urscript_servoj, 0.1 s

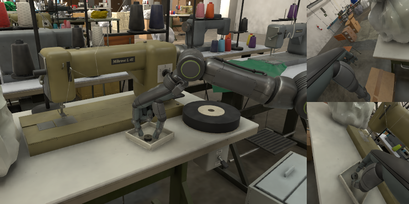R joints -2 16 109 11 -70 10, 528 -358 28, 0 1 -100, 100 -9 0, 17, tips 18 31 148, 18 78 150, 8 53 77, -12 49 69, -26 49 63. L joints 33 13 98 10 -93 11, 729 265 227, 0 0 -100, -100 0 0, 114, tips 18 13 147, 25 -124 148, 5 -124 149, -15 -125 145, -33 -123 122. Torso joints 845. Camera 372 301 403, 19 -91 -37, -98 -21 1
servoj([-0.0321, 0.2828, 1.9089, 0.1897, -1.2201, 0.1782]) # right
rq_move(217) # right
set_thumb([0.018, 0.031, 0.148]) # right
set_index([0.018, 0.078, 0.150]) # right
set_middle([0.008, 0.053, 0.077]) # right
set_ring([-0.012, 0.049, 0.069]) # right
set_little([-0.026, 0.049, 0.063]) # right
servoj([0.5832, 0.2342, 1.7023, 0.1720, -1.6168, 0.1861]) # left
rq_move(0) # left
set_thumb([0.018, 0.013, 0.147]) # left
set_index([0.025, -0.124, 0.148]) # left
set_middle([0.005, -0.124, 0.149]) # left
set_ring([-0.015, -0.125, 0.145]) # left
set_little([-0.033, -0.123, 0.122]) # left
set_torso([0.845])

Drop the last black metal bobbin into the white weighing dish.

servoj([-0.0378, 0.3231, 1.9807, 0.2183, -1.2831, 0.2077]) # right
rq_move(206) # right
set_thumb([0.018, 0.029, 0.148]) # right
set_index([0.018, 0.082, 0.150]) # right
set_middle([0.008, 0.052, 0.085]) # right
set_ring([-0.012, 0.048, 0.073]) # right
set_little([-0.025, 0.046, 0.067]) # right
servoj([0.5830, 0.2340, 1.7032, 0.1716, -1.6173, 0.1861]) # left
